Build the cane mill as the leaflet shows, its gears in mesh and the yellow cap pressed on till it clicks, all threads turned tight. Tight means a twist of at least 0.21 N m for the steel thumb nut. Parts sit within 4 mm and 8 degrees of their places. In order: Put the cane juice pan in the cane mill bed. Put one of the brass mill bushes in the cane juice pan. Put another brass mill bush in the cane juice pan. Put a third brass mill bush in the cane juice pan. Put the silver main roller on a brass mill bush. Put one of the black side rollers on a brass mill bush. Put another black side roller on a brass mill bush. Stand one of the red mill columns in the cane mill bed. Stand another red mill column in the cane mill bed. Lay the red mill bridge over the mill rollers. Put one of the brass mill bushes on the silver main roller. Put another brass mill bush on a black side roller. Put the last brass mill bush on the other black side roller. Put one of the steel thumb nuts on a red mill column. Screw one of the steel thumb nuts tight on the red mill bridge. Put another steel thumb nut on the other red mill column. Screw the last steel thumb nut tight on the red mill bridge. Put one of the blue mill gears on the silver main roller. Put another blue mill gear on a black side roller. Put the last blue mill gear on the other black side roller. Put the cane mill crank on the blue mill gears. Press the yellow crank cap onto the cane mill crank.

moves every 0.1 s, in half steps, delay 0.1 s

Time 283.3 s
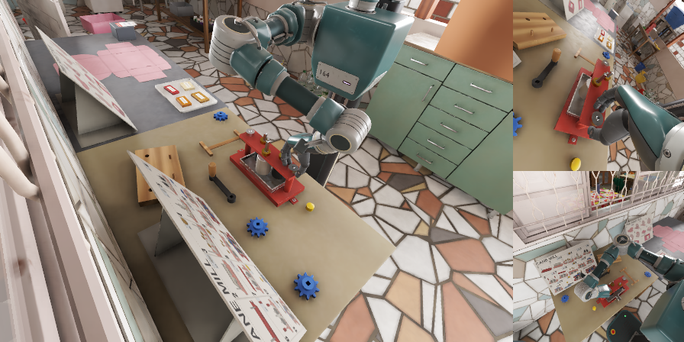C544 R539615378500600500443500582036t515521624i524572625m506572626r490540566l478539559e494546402

Re497552505
R503500502
hold
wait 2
R503500502
R502500504
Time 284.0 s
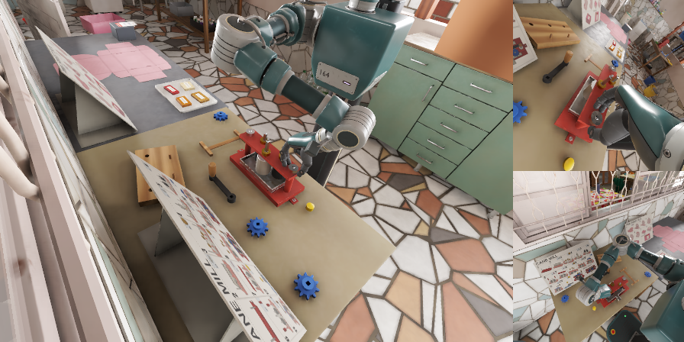C544 R540615378500600500437500578036t515521624i524572625m506572626r490540566l478539559e494545402

hold
hold
hold
R503498499500484500500t500504500i500496500m500496500
R503498499500470500500t500505500i500495500m500494500
R502500501500476500500t500505500i500495500
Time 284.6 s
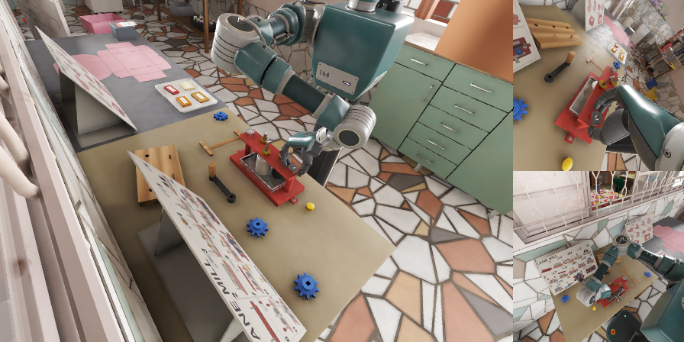C544 R540615379500600500430500571030t515524624i524569625m506569626r490540566l478539559e495545402

R502500501t500504500i500495500m500494500
Rt500504500i500495500m500494500
R502500501500504500500t500499500i500495500m500497500
R502500501500524500500t500505498i500498499m500497498
R503500499500550500500t501517495i499494498m499492496r500500498l501501498e485566512
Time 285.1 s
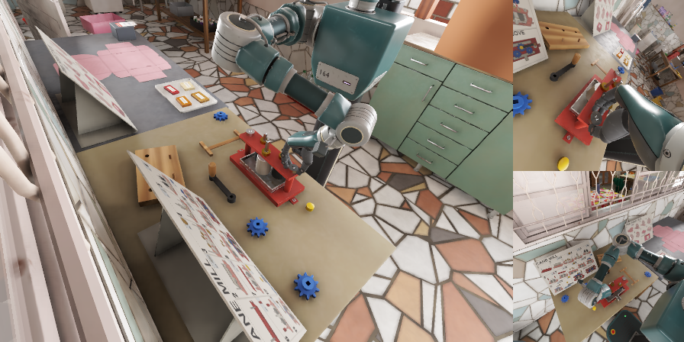C544 R540615379500600500431500573024t515525624i524564626m507565626r490540566l478539559e494545402

R503500499499580502500t503527491i498490496m499488494r500500497
R501502503500604500500t503520494i498491497m499489495l501501497e473504520
R502500501499616502500t503521494i498489497m500488496r500500497e464464527
R502500501499618502500t504524492i499488496m500488495r500500497l500500498
R502500501498618499500t504527491i498487496m500486495r500500497l500500498
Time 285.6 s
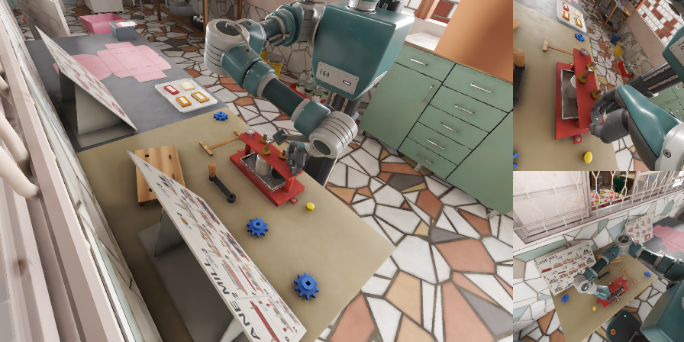C544 R540615379499600500513500599021t515528624i524564625m506564625r490540562l479540556e486549408

R500500500498618499500r500500497l500500498
R500500500498618499500m499487494r500500497l500501498
R502500501500618500500l500501498
R502500501500620500500m499486494r500501498l500501498
R502502501497618501500
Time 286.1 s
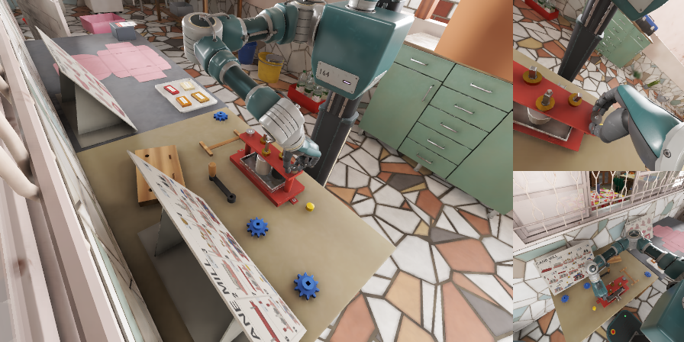C544 R540615378499600501593500537020t515529624i523565625m506563625r490540558l478541553e470551428

R502500501497616501500
R503500499497610501500i499486495r499501499l500501499e470444564
R503500499498584499500e485422538
R503500499498554499500e502418511
R503500499500536500500t503526490m500487494r500501499e512424496
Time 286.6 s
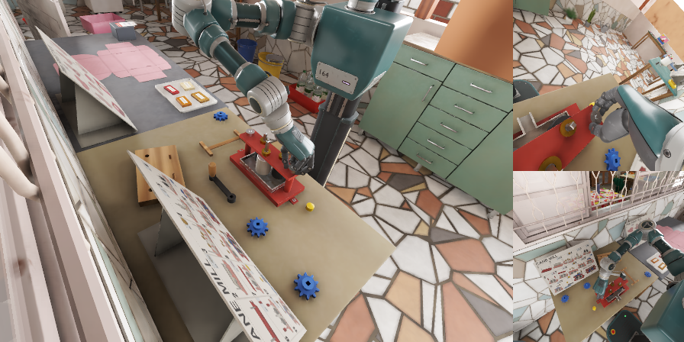C544 R539615378500600501590500457020t515528624i524564625m506563625r490542557l478542551e464536440

R503500499499532502500e522420488
R507500500499532502500e552380464
R511500502500530500500
R506500502501532498500e647330421
R500500500500532500500t506528490i498489497m500488495e615394448
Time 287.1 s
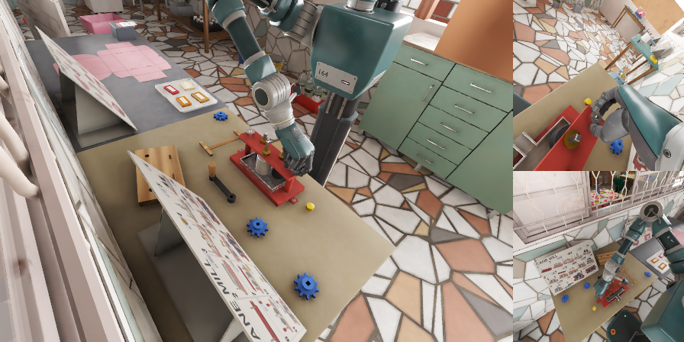C544 R540615379501600501575500434020t512527624i524562624m506563625r490542556l478542551e484503428

R500500500499526502500e551460480
R500500500499520502500e511492498
R500500500499520502500t508528490i497489496e504498498
R503500499500520500500
R503500499500518500500e510494495
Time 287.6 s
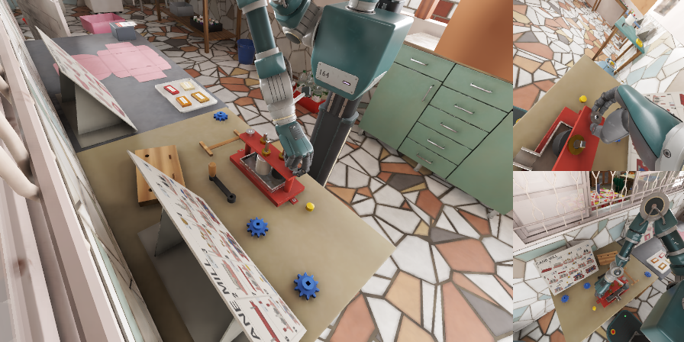C544 R540615379500600500560500420021t513528624i524563625m507564625r490542556l478542551e492497425

R503500499500518500500e512494493
R503500499501520503500e512494493
R503500499501520503500
R503500499500520500500
R501500498500520500500t508528490i498487496m499486494
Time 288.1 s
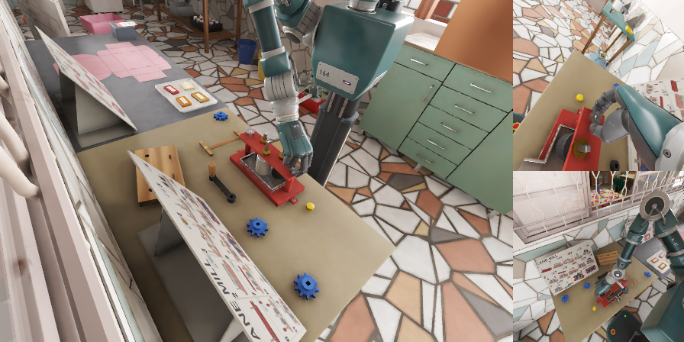C544 R540615379500600500547501412021t513528624i524563625m507564625r490542556l478542551e495495424

R501500498500520500500
R501500498500522500500
R501500498500542500500e528494482
R501500498499564502500e530500476
R499500497499574502500e514514475
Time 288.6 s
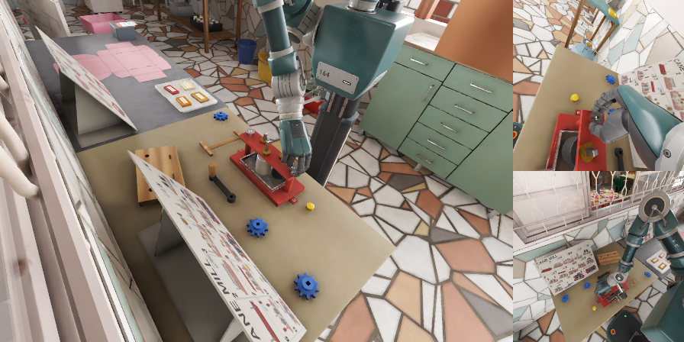C544 R540615379500600500517500401019t515528624i524561625m507564625r490542556l478542551e500494420

R498500499499572502500e494530477
R496500500499564502500e483538479
R496500500502552501500t509527490i498491496m498484493e480540483
R494500501502532501500
R494500501
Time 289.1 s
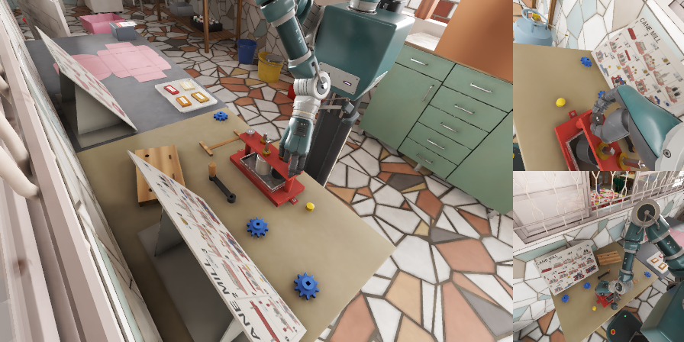C544 R540615378500600501470501405019t513529624i524560624m508566626r490542556l478542551e498502415

R494500501499506502500t511527490i497492497
hold
hold
R494500501498498499500t509521493i498494498m498487495e481510507
R494500501498494499500t503507498i500498499m499495498e474514511
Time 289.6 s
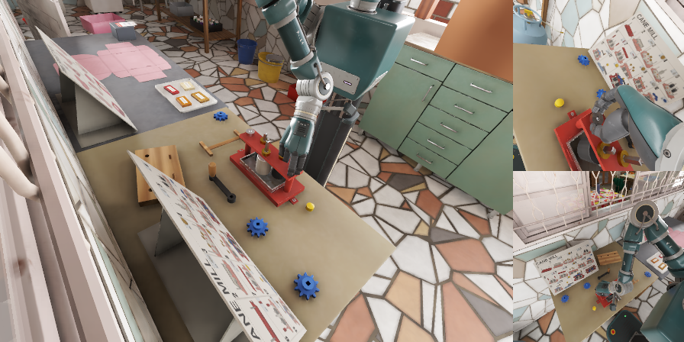C544 R541615378500600501470500405020t513528624i524560624m507566626r490542556l478542551e497503415

Rt499500500i501500500m500501500e480512509
R494500501500500500500t499499500i500501500
R499500502t499499500i499501500m501502500
R501496503t499499500i499501500m501503500
R503472502t499496500i499504500m500506500r500499501l500499501e480494523
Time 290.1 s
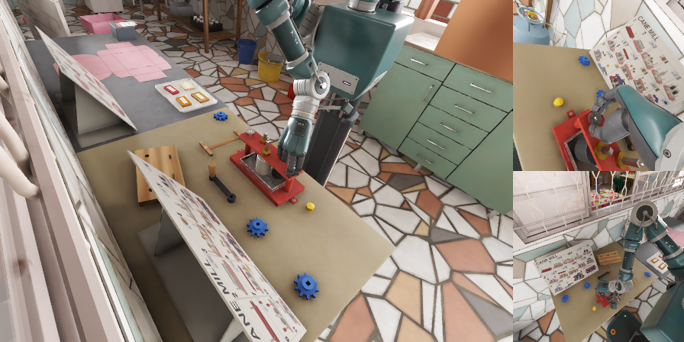C544 R539615378500600501471500404026t514525624i524565625m508568626r490542556l478542551e494504417

R504448500500502500500t500490500i500512500m499510500r500497503l500500503e465490539
R504458500500504500500t501492500i499512500m499508500r500498506l500499504e469498530
R504482500500508500500t502495500i500508500l501498506e482510510
Rr500500503l501497504
R504500498t501500500m500500499r500500502l500499502
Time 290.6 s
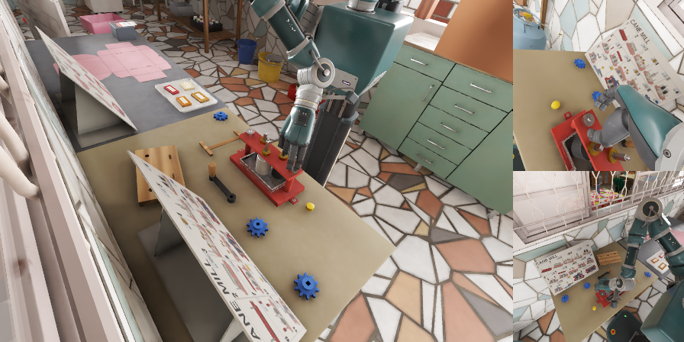C544 R539608379500600501467501405046t515516624i524577625m507577626r490540562l478540557e489504422

Rr500500502l500500502
Rr500500502
Rr500500502 B499501500
Rr500500502 B494505500
B486513500
B475524500
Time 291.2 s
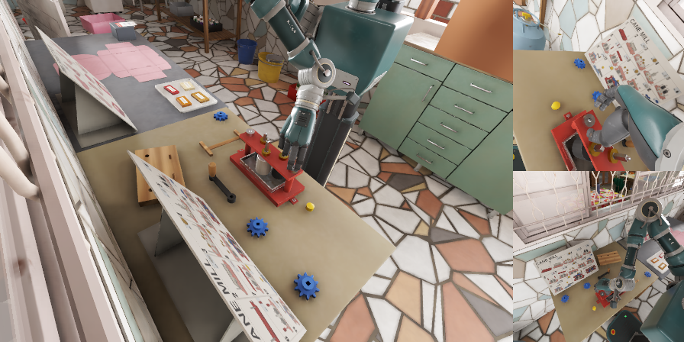C544 R541608379500600501467501405045t515517624i524577625m507577625r490540566l478540559e492504422

B465533500
B458539499
B454542499
B454543499
B455542500
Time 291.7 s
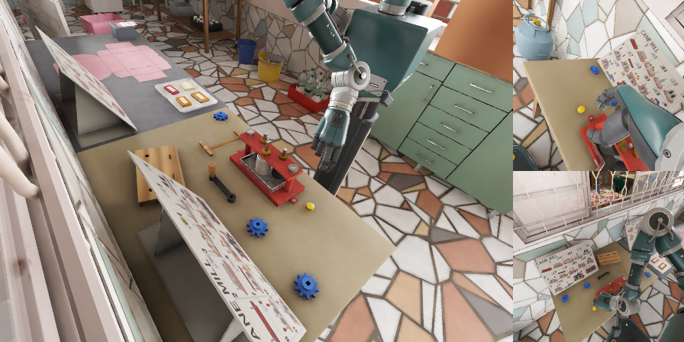C544 R568608381500600501467500405045t515517624i524577625m507577625r490540566l478540559e521504424

B460538500
B467531499
B476522499
B487512500
hold
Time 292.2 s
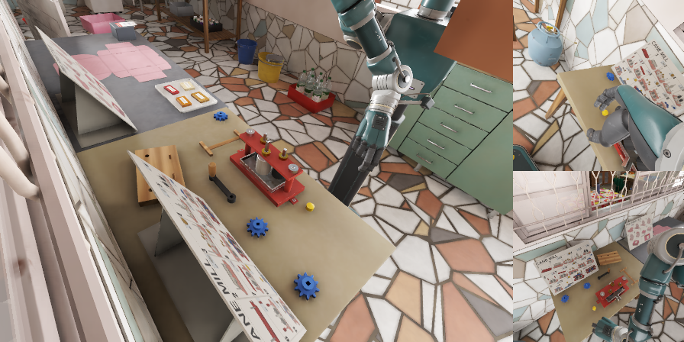C544 R593608383499600501467501406045t515517624i524577625m507577625r490540566l478540559e542504426

hold
hold
hold
hold
hold
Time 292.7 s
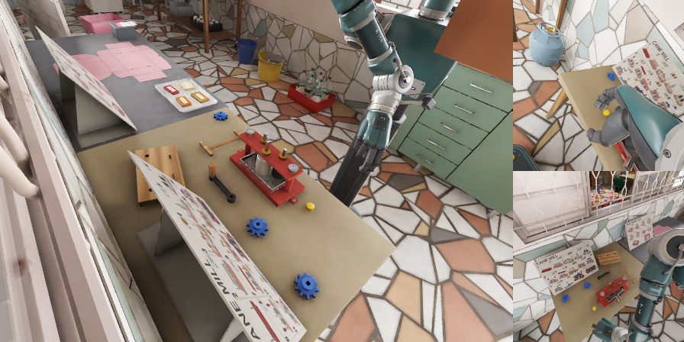C544 R592608383500600501467501406045t515517624i524577625m507577625r490540566l478540559e542504426

hold
hold
R494486484e484504514
R483476463500502500500e469516523
R463494433500504500500e445558519
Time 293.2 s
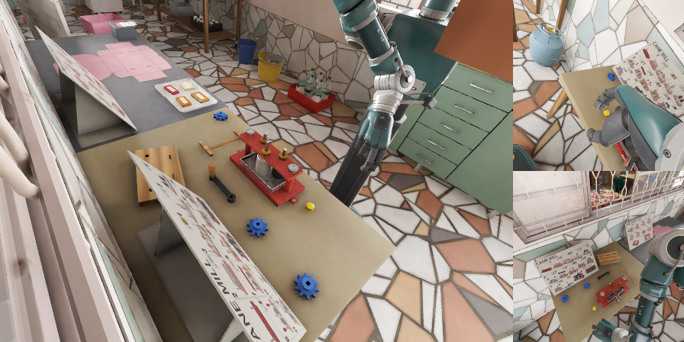C544 R591606381500600501467500406045t515517624i524577625m507577625r490540566l478540559e539505428

R446522408500504500500e442588505
R435538394500506500500e463580490
R436538389499506502500e475574486
R440536390497506501500e487578480
R438538393497506501500e490584479
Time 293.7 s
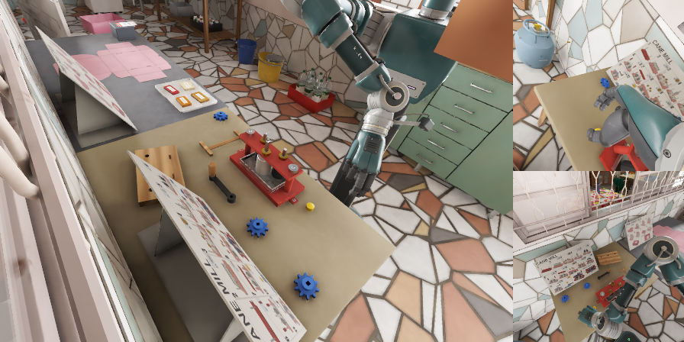C544 R576612356500600502463501407045t515517624i524577625m507577625r490540566l478540559e530525426

R436538392497506501500
R436538392499506502500
R439536392499506502500e532550454
R440536390497504501500e540548452
R439538392497504501500e548560448
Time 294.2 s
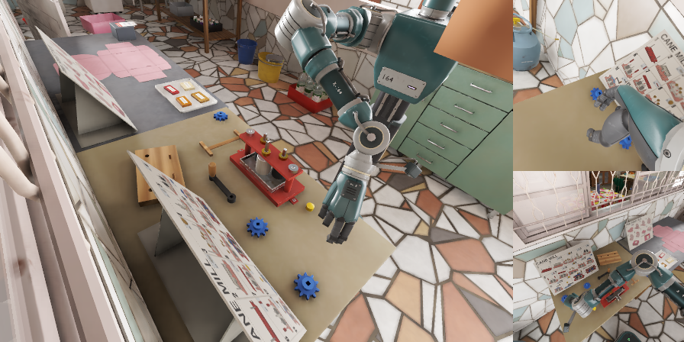C544 R559623328500600502458502409045t515517624i524577625m507577625r490540566l478540559e535540417

R442538398497506501500
R457540420e552578460
R472542444496502502500e546582470
R487528472496502502500e528554487
hold
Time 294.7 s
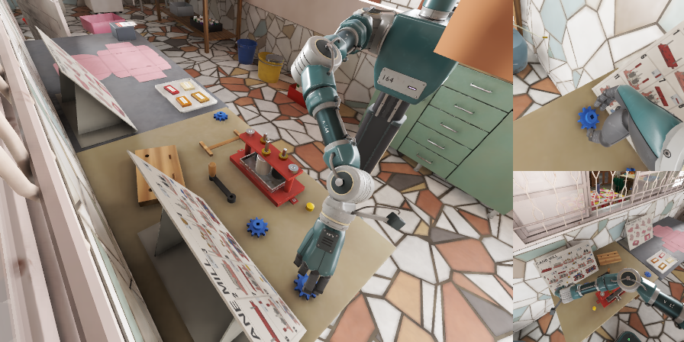C544 R546633308500600502455502411045t515517624i524577625m507577625r490540566l478540559e546558408

hold
R504498500
R503500499t500503500i500498500m500498500
R502510501t500505500i500496500m500496500
R500520504499500502500i500496500m500496500
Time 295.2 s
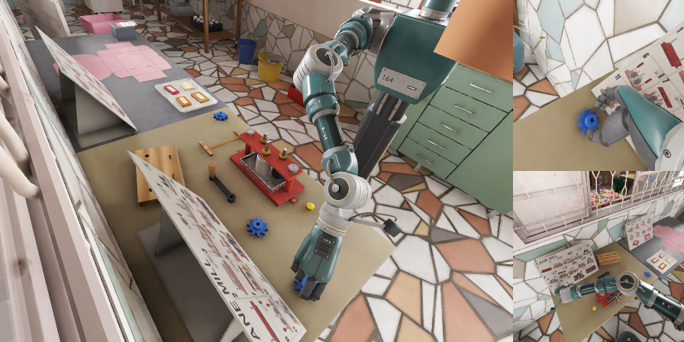C544 R546634308500600501454500411043t515518624i524576625m507576625r490540566l478540559e546558408

R500524504t500504500i500496500m500496500e504530505
R501522503t500504500i500496500m500496500e506532502
Ri500496500m500496500e506522502
Rt500504500i500496500m500496500
R502498501t500504500i500496500m500496500
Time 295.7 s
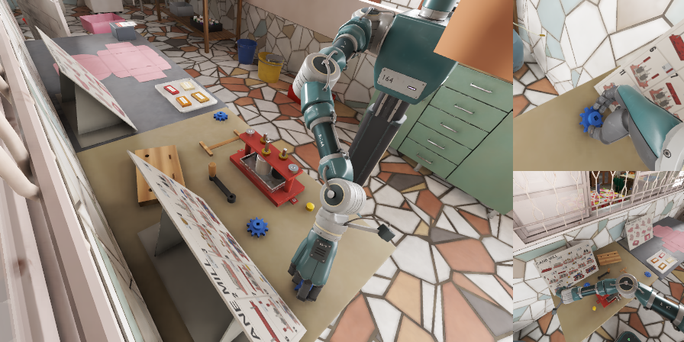C544 R545639308499600500454500411031t515524624i524569625m507570625r490540566l478540559e547563408

Rt500504500i500496500m500496500
Rt500499500i500496500m500496500
Rt500499500i500496500m500496500
Ri500496500m500501500
Ri500496500
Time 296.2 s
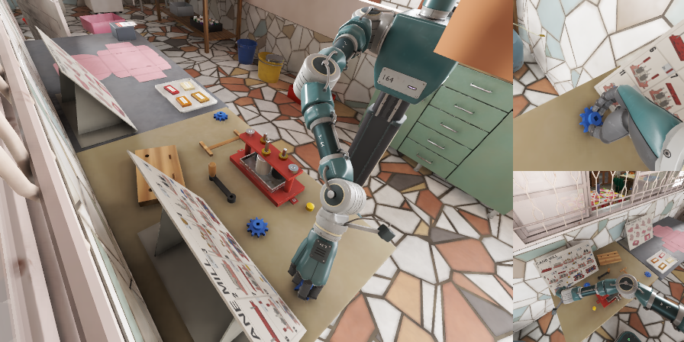C544 R545639308499600500454500411025t515525625i524563625m507566625r490540566l478540559e547563408

Rt500505499i499499500m500498500
Rt501513497i499496498m499493498r500501498l501500498
Rt501513497i499495498r500500497
Rt501510497r500500497l501500497
Rt501512497i499494498r500500497
Rt501514497i499493498m500493498r500500497l500500498
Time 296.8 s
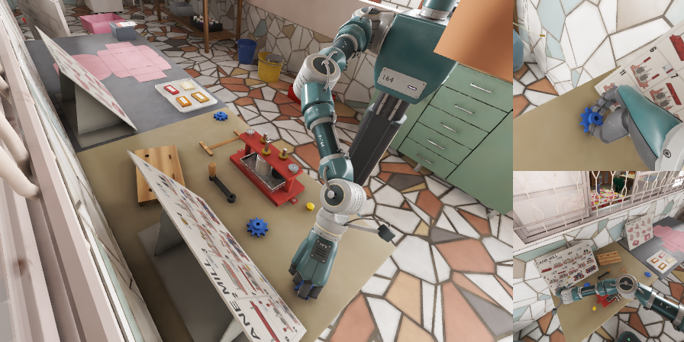C544 R545639308499600500454500411021t515527624i524563625m506564625r490540563l479540556e547563408

Rr500500497l500500498
R500498500r500500497l500501498
Rt501514496r500501497l500501498
hold
Rr500501498l500501498
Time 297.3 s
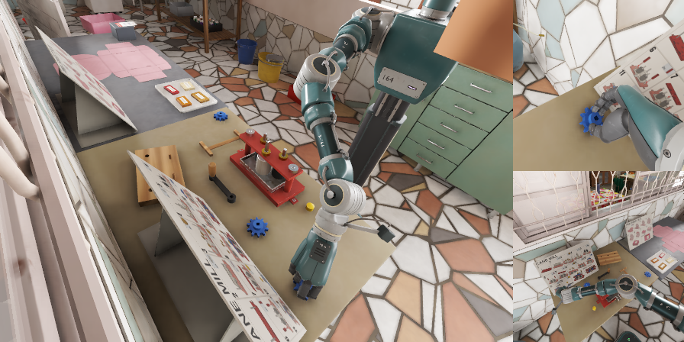C544 R545639308499600500454500411021t515527624i524562625m506564625r490541558l478541553e547563408

hold
R502488504
R502468504m500493497r500501499l500500499e490494505
R499440513t501515496e471480515
R493416533t500514496r499501499
R484410561500498500500t501516496i498492498m500492497r499501499
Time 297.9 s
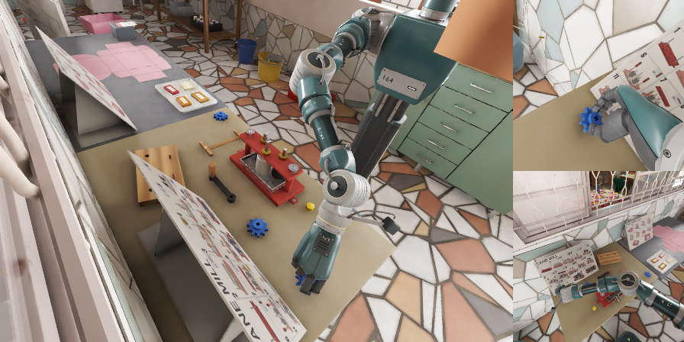C544 R544629310499600500454500411021t515527624i524562625m506564625r490542556l478541551e541558412

R477420583t501518495i498491497m499491496
R474438600501496498500t501520494i498490497m499490496
R471450607r500501500e427460591
R471458610503496499500e437462597
R471460610e446470598
